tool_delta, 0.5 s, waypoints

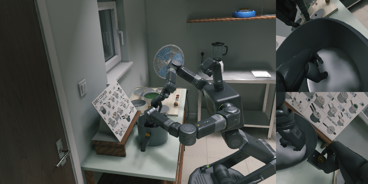R 82 779 1482, 0 100 0, -98 0 19, 8, tips 11 31 124, 16 63 125, 7 45 63, -10 43 56, -22 42 51. L 42 889 1357, 0 99 -15, 8 -15 -99, 19, tips 15 -23 125, 15 -70 125, 6 -43 75, -10 -40 66, -22 -39 60. Base. Camera 911, -3 38 92, 100 7 0

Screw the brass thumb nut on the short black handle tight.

R500501501500499521492t511533485i505471486m500500500r500500500l501499501 L500503520495501499504t500500500i498492501m500500500r500500501l500499500 B500500500
